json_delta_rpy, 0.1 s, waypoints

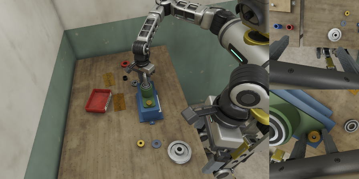R 424 -236 893, 0 4 -100, 62 -79 -3, 35. L 388 310 1168, 27 -7 -96, -26 -97 0, 110. Base. Camera 543 540 1648, -5 -70 -71, -97 21 -14

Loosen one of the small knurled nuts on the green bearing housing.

{"right": {"position": {"x": 0.0, "y": 0.4, "z": -0.6}, "rotation": {"roll": -0.6, "pitch": 1.2, "yaw": -42.4}}, "left": {"position": {"x": 0.1, "y": 0.8, "z": 0.2}, "rotation": {"roll": -0.1, "pitch": 0.5, "yaw": 0.5}}, "base": {"forward": 0.4, "left": 0.1, "turn_left": 0.0}}
